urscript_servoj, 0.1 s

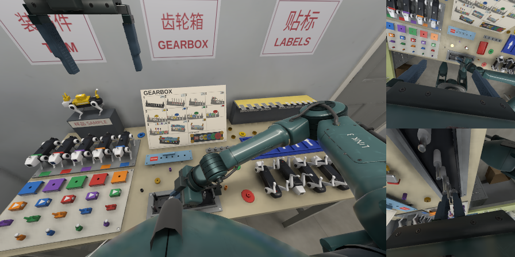R joints 82 31 -115 125 -123 36 16, 293 30 57, 0 59 -81, -100 0 0, 12. L joints 147 26 -114 87 -41 98 -126, 399 119 462, 0 0 -100, 0 -100 0, 110. Torso joints 402. Base. Head -8 42. Camera 112 -12 537, 74 -10 -67, -14 -99 0
servoj([1.4372, 0.5348, -2.0092, 2.1816, -2.1495, 0.6237, 0.2822]) # right
rq_move(226) # right
servoj([2.5610, 0.4542, -1.9943, 1.5229, -0.7187, 1.7157, -2.2041]) # left
rq_move(0) # left
set_torso([0.402])
set_base([0.000, 0.000, 0.0000])
set_head([-0.1391, 0.7315])

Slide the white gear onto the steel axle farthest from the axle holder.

servoj([1.4256, 0.5310, -2.0189, 2.1709, -2.1698, 0.6155, 0.2868]) # right
rq_move(255) # right
servoj([2.5595, 0.4553, -1.9952, 1.5269, -0.7200, 1.7121, -2.2026]) # left
set_torso([0.403])
set_base([0.000, 0.000, -0.0001])
set_head([-0.1396, 0.7293])
